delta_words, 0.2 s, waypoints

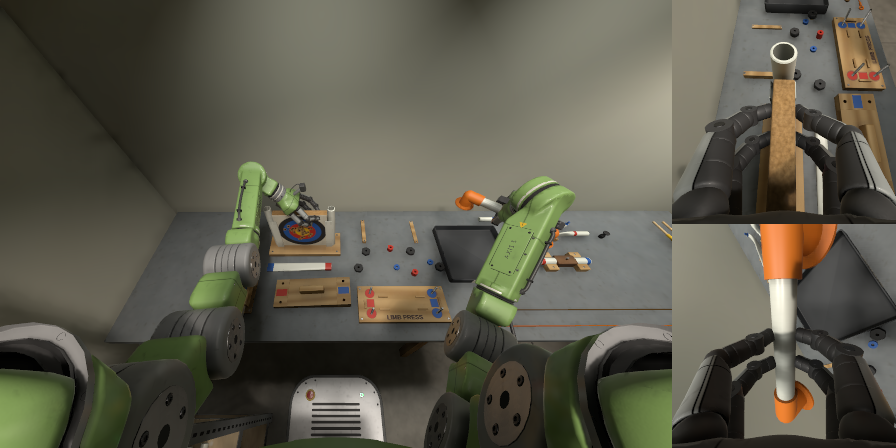R 513 511 446, 43 74 52, -47 67 -57, 18, tips 18 -16 145, 18 18 145, -18 18 145, -18 -16 145. L -83 642 541, 67 74 0, 0 0 -100, 17, tips 18 15 145, 18 -18 146, -18 -18 146, -18 15 146. Base. Head 0 52. Camera 842, 0 79 62, 100 0 0

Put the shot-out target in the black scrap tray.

R up 1 close 14t500536477i500449459m500449459r500549463 L left 1 up 6 close 15t500471483i500544471m500544471r500459473 B500500500
